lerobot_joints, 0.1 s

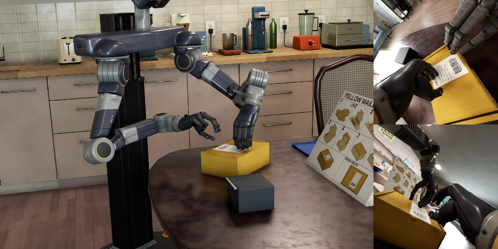R joints 62 28 -140 118 -76 -78 86, 407 -26 879, 84 7 -54, 54 4 84, 23, tips 15 28 124, 23 66 125, 6 66 125, -10 40 66, -21 40 59. L joints 17 59 -54 78 68 -89 -36, 505 21 849, -3 13 -99, -14 98 13, 34, tips 15 -24 124, 21 -73 126, 4 -71 126, -13 -70 121, -27 -73 110. Torso joints 485. Base. Camera 1571 -1430 1368, -66 71 -24, 74 67 -4
{"right_j1.pos": 62.1, "right_j2.pos": 28.2, "right_j3.pos": -139.8, "right_j4.pos": 117.9, "right_j5.pos": -75.8, "right_j6.pos": -78.4, "right_j7.pos": 85.8, "right_grip.pos": 24, "right_thumb_x.pos": 15.1, "right_thumb_y.pos": 27.7, "right_thumb_z.pos": 124.4, "right_index_x.pos": 23.3, "right_index_y.pos": 65.5, "right_index_z.pos": 125.1, "right_middle_x.pos": 6.4, "right_middle_y.pos": 65.5, "right_middle_z.pos": 125.3, "right_ring_x.pos": -9.8, "right_ring_y.pos": 40.2, "right_ring_z.pos": 66.0, "right_little_x.pos": -21.1, "right_little_y.pos": 39.5, "right_little_z.pos": 59.2, "left_j1.pos": 17.4, "left_j2.pos": 59.4, "left_j3.pos": -54.5, "left_j4.pos": 78.1, "left_j5.pos": 67.7, "left_j6.pos": -89.4, "left_j7.pos": -35.8, "left_grip.pos": 35, "left_thumb_x.pos": 14.9, "left_thumb_y.pos": -23.6, "left_thumb_z.pos": 124.1, "left_index_x.pos": 20.7, "left_index_y.pos": -73.3, "left_index_z.pos": 125.9, "left_middle_x.pos": 3.6, "left_middle_y.pos": -71.5, "left_middle_z.pos": 125.9, "left_ring_x.pos": -12.7, "left_ring_y.pos": -70.3, "left_ring_z.pos": 121.3, "left_little_x.pos": -27.1, "left_little_y.pos": -72.9, "left_little_z.pos": 109.5, "t1.pos": 485.4, "forward.pos": 0.0, "left.pos": 0.0, "turn_left.pos": 0.0}

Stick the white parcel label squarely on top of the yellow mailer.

{"right_j1.pos": 65.3, "right_j2.pos": 33.6, "right_j3.pos": -139.5, "right_j4.pos": 123.3, "right_j5.pos": -69.1, "right_j6.pos": -75.3, "right_j7.pos": 84.1, "right_grip.pos": 52, "right_thumb_x.pos": 15.1, "right_thumb_y.pos": 11.7, "right_thumb_z.pos": 124.4, "right_index_x.pos": 23.3, "right_index_y.pos": 81.5, "right_index_z.pos": 125.1, "right_middle_x.pos": 6.4, "right_middle_y.pos": 81.5, "right_middle_z.pos": 125.3, "right_ring_x.pos": -9.9, "right_ring_y.pos": 40.1, "right_ring_z.pos": 65.4, "right_little_x.pos": -20.9, "right_little_y.pos": 39.6, "right_little_z.pos": 58.8, "left_j1.pos": 17.0, "left_j2.pos": 61.0, "left_j3.pos": -53.6, "left_j4.pos": 78.2, "left_j5.pos": 68.6, "left_j6.pos": -90.8, "left_j7.pos": -34.8, "left_grip.pos": 33, "left_thumb_x.pos": 15.5, "left_thumb_y.pos": -23.3, "left_thumb_z.pos": 124.4, "left_index_x.pos": 20.7, "left_index_y.pos": -70.3, "left_index_z.pos": 124.9, "left_middle_x.pos": 3.6, "left_middle_y.pos": -70.5, "left_middle_z.pos": 125.9, "left_ring_x.pos": -12.7, "left_ring_y.pos": -70.3, "left_ring_z.pos": 121.3, "left_little_x.pos": -27.0, "left_little_y.pos": -72.8, "left_little_z.pos": 109.5, "t1.pos": 484.7, "forward.pos": 0.0, "left.pos": -0.1, "turn_left.pos": 0.0}
